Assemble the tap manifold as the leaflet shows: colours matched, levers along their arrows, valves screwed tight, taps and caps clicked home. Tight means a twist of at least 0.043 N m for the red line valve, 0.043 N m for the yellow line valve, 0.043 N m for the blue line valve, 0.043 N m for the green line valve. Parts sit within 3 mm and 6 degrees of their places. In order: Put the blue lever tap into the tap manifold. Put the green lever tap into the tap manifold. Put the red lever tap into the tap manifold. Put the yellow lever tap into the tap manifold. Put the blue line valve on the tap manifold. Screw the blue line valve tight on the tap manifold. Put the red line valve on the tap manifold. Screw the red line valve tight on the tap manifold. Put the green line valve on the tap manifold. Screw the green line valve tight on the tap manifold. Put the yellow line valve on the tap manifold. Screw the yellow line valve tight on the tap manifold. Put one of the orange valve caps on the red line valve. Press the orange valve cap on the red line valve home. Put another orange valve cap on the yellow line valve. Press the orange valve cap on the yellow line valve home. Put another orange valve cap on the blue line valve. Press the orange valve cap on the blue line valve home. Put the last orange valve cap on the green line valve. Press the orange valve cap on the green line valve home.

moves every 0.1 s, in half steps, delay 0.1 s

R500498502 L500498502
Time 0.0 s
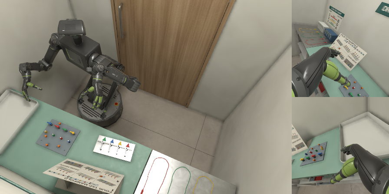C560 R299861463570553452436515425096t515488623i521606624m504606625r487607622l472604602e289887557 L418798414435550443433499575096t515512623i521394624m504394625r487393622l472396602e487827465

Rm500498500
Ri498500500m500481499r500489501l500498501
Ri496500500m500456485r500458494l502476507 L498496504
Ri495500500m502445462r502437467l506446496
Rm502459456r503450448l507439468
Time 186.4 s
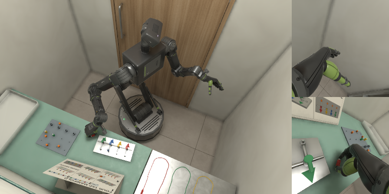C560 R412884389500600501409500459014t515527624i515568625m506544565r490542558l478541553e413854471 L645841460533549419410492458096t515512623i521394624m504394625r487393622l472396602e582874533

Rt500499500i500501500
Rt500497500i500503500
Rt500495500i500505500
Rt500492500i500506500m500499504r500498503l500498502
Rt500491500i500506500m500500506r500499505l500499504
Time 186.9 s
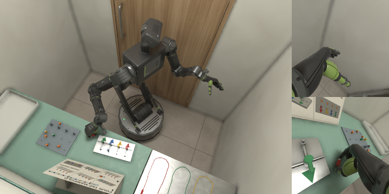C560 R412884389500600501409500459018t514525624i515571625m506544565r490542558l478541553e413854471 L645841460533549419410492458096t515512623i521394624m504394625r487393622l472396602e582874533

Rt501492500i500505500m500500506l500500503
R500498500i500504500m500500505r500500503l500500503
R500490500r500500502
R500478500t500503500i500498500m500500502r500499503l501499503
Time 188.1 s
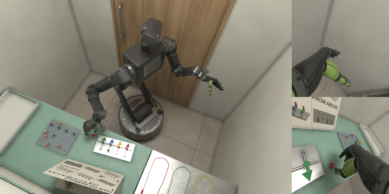C560 R412871389500600501409500459025t515519624i515575625m506544574r490540565l478539559e410851466 L645841460533549419410492458096t515512623i521394624m504394625r487393622l472396602e582873533

hold
R498492502496490500500t500502500i500498500
R496488502492480498500t500507499i500494499m500500498r500500498l501500499
R496492502490472494500t500502500i500499500m499500500r500500501l501500500
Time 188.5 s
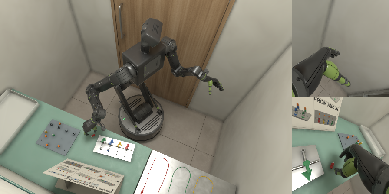C560 R412870389500600499411500454024t515520624i515574625m506544574r490540566l478539559e410851467 L645841460533549420410492458096t515512623i521394624m504394625r487393622l472396602e582873533

R496500502490468492500t500505499i500495499m500500499r500500499l500500499
R496504502490466492500t500501500i500498500m500500501r500500501l500500501
R494504502490466492500t500502500i500497500r500500499l500499500
R494504500490466492500t500504500i500496500m500500497r500500497l500500498
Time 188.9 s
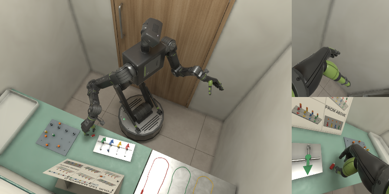C560 R411870389507599493424501435017t515525624i515570625m506543573r490540565l479539559e411851477 L645841460533549419410492458096t515512623i521394624m504394625r487393622l472396602e582873533

R496504500490468492500t500501500i500499500m500500501r500500501l501500500e503492542
R496506500490468490500t500498500i500501500l500500501
R496506500490468490500r500500502
R496504500492466488500
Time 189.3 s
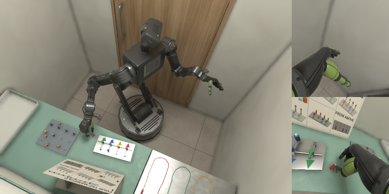C560 R410872389517598490443501418016t515525624i515569625m506543574r490540566l479539559e412850485 L645841460533549419410492458096t515512623i521394624m504394625r487393622l472396602e582873533

R496506500494468488500e506502510
R496506498492468488500e512514498
R498506498492466488500
R498506498496466488500
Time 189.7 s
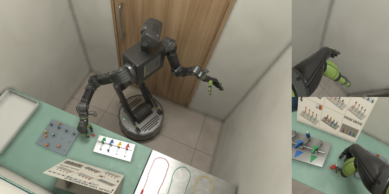C560 R409873388529595490464501407018t515524624i515570625m506543574r490540566l478539560e413850488 L645840460533549419410492458096t515512623i521394624m504394625r487393622l472396602e582873533

R496504498496468488500
R498506498496468488500
R498506498498466486500
R498506496498466486500
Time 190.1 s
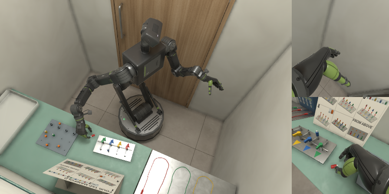C560 R409875388539592496488501401018t515524624i515570625m506543574r490540566l478539560e411848485 L645840460533549419410492458096t515512623i521394624m504394625r487393622l472396602e582873533

R498506498500466488500
R498506498500468488500
R498506496500468486500
R500506496502466486500
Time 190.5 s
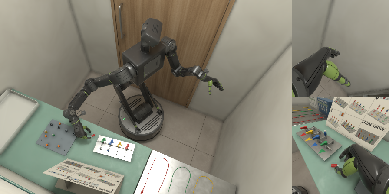C560 R408876388548587507513500401018t515524624i515570625m506543574r490540566l478539560e408847478 L644840460533549419410492458096t515512623i521394624m504394625r487393622l472396602e582873533

R500506496502466488500
R500506498504470490500
R500506498504472490500
R502502500502482494500
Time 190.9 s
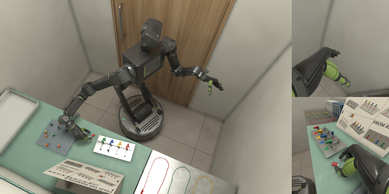C560 R408878387553582521536500407018t515524624i515570625m506543574r490540566l478539560e405844466 L645840460533549419410492458096t515512623i521394624m504394625r487393622l472396602e582873533

R502498500500492498500
R502498502
R502498502500498500500
hold
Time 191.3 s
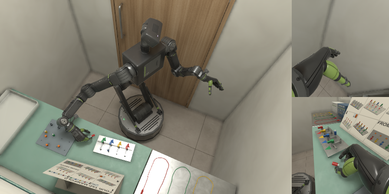C560 R408878387553581524542500409018t515524624i515570625m506543574r490540566l478539560e404843462 L645841460533549419410492458096t515512623i521394624m504394625r487393622l472396602e582873533

hold
R508512502t500504500i500496500
R516526507502500500500t500503500i500498500m500500499
R518526509i500497500m500501500
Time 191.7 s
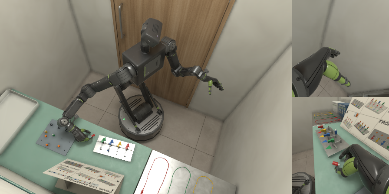C560 R409880388553581525543500409015t515525624i516568625m506543574r490540566l478539560e405843462 L645841460533549420410492458096t515512623i521394624m504394625r487393622l472396602e582873533

R516518507t500502500i500498500
R510510504t500501500m500500501
Rt500503500i500497500m500500499r500500499l501500499
R502500502t500505499i500495499m500500497r500500497l501500497
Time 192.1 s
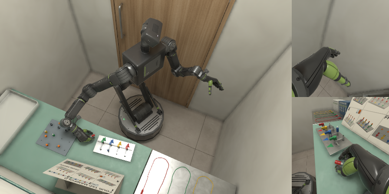C560 R411884389553581526543501410013t516527624i516566625m506544574r490540566l478539560e406846464 L645841460533549419410492458096t515512623i521394624m504394625r487393622l472396602e582873533

Rt500505499i500495499m500500497
Rt499498501i499502501m500500501r500500501l500500501
Ri499504501l500500502
Rt498494502i499505501
Ri499504500m500500501l500500501
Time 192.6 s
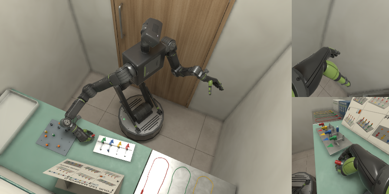C560 R411884389553581526543501409009t516530624i515563625m506544573r490540565l479539559e406846464 L645841460533549419410492458096t515512623i521394624m504394625r487393622l472396602e582873533

Rt499504500i500496500
Rt499506500
R502502502t499507499
R504502502t499506499i501495500
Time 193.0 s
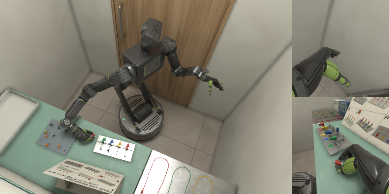C560 R411884389553581526543501410008t516530625i515563626m506544574r490540566l479539560e406846464 L645841460533549419410492458096t515512623i521394624m504394625r487393622l472396602e582873533

Rt499505500i501495500
Rt499500500i500498500
Rt499504498i500496498m500500499r500500499l500500499
Rt500506497i501494497m500500497r500500497l501500497
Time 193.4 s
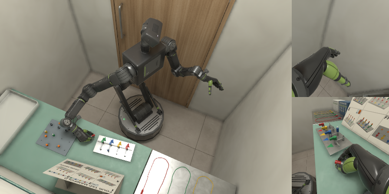C560 R411884389553581525543500409002t516534625i516560626m506544574r490540566l479539560e406846464 L644840460533549419410492458096t515512623i521394624m504394625r487393622l472396602e582873533

Rt500507498i501493498
Rm500500497r500500497l501501497
Rm500500497r500500497l500500498
Rm500500497l500500498
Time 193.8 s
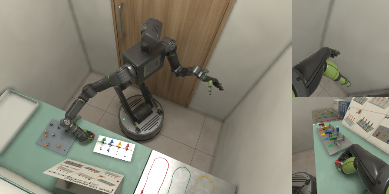C560 R411884389553581526543501410002t516535624i516559625m506544571r490540563l479539557e406846464 L645840460533549419410492458096t515512623i521394624m504394625r487393622l472396602e582873533

hold
Rm500500497r500501498l500501498
R502500502
R502492502
R502484502m500500499r500501499l500501499
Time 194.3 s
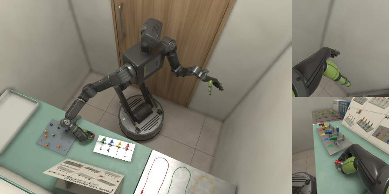C560 R411884389553581526543501410002t516535624i516559625m507544567r490540559l479540554e406846464 L645841460533549419410492458096t515512623i521394624m504394625r487393622l472396602e582873533

R502478500i501495498
R502476502t500505499i500496499l500500501
R502482502m500500501r499500501
R502490500
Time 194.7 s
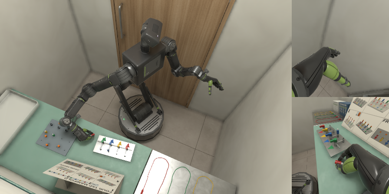C560 R411880389553581526542501409002t516535624i516559626m507544566r490541559l478541553e406845464 L645840460533549419410492458096t515512623i521394624m504394625r487393622l472396602e582873533

R502494500m500500502
hold
hold
R498486500494508512500
R492476500489516522500
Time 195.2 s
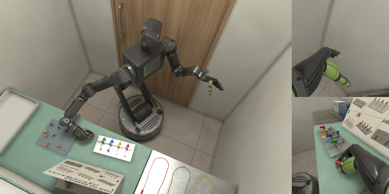C560 R411879389553581526542501409002t516535624i516560626m507544568r490541559l478540554e405845464 L645841460533549419410492458096t515512623i521394624m504394625r487393622l472396602e582873533

R486474500489520528500
R482478497489522528500
R480482495491522528500
R480486495491520528500
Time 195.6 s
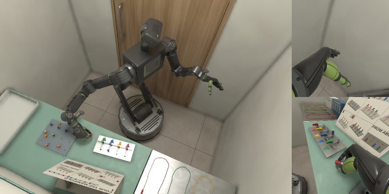C560 R408875388540591513530500405002t516535624i516560626m507544568r490541559l478540554e405844473 L645841460533549419410492458096t515512623i521394624m504394625r487393622l472396602e582873533

R478488493493520530500e507506522
R478488493493522530500e514516512
R478488493495522530500e512514510
R478490493497520530500
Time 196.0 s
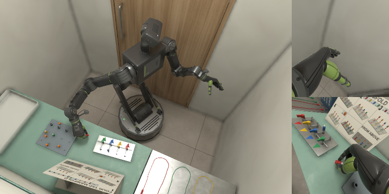C560 R402873386521598503515499401002t516535624i516560626m507544568r490541559l478540554e407845478 L644840460533549419410492458096t515512623i521394624m504394625r487393622l472396602e582873533

R478492491497520530500
R478494491499520530500
R478494491499520530500
R478494491501520530500
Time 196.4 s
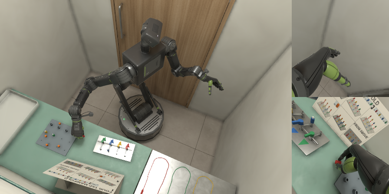C560 R396872384499600499500499400002t516535624i516560626m507544568r490541559l478540554e407845479 L645841460533549419410492458096t515512623i521394624m504394625r487393622l472396602e582873533

R478496491501520530500
R478496491503522530500
R478498489503522530500
R476496489505520530500
